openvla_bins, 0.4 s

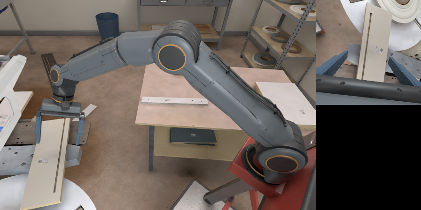R -394 140 782, -27 90 35, -91 -12 -40, 128. Camera 939, 4 -72 -69

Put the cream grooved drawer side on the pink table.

122 134 128 130 130 126 255
